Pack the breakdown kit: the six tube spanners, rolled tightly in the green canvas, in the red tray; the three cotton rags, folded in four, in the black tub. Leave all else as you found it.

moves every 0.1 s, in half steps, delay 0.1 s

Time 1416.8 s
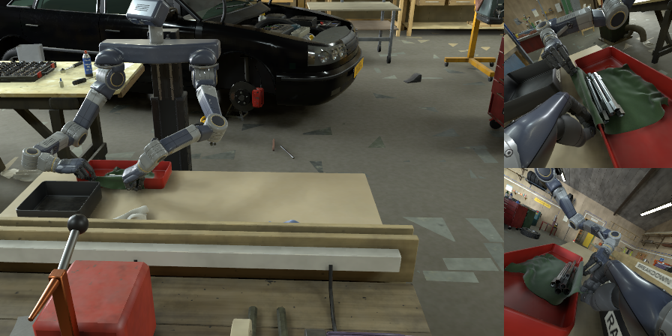C525 R339725692556581515583446486000t515541625i522554626m506550626r490543556l478542551e304702759 L384733688502594534600500494000t515461625i524452625m507451626r490460566l478461560e462684722

Lt500493499
Lt500493499
Li499500500m499503498
Lt501490496i498503499m499506497r500500499l501500499
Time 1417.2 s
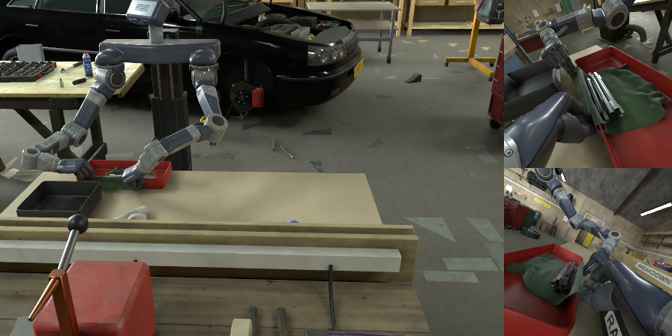C525 R339725692556581515583446486000t515541625i522554626m506550626r490543556l478542551e304702759 L384733688502594534600500494000t515460626i524451625m507451627r490460566l478461560e462684722

Lt502481492i497507497m498510494r500500497l501500497
Lt503473488i496512495m498514492
Lt503474488i496513495m499514492r500500497l501500497
Lr500500497l501499497
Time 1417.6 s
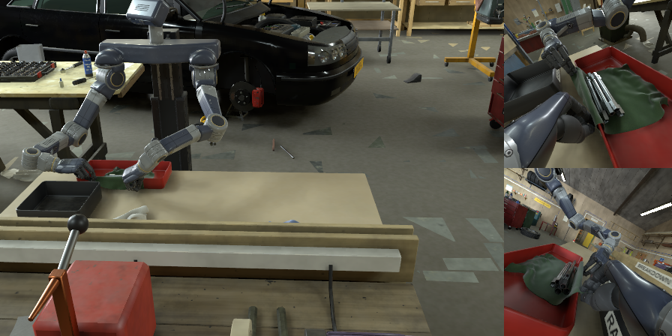C525 R339725692556581515583446486000t515541625i522554626m506550626r490543556l478542551e304702759 L384733688502594534600500494000t515455624i523450626m505454625r490460563l479461557e462684722

hold
Li498514494r500500497l500500498
Lr500499497l500500498
Ll500500498
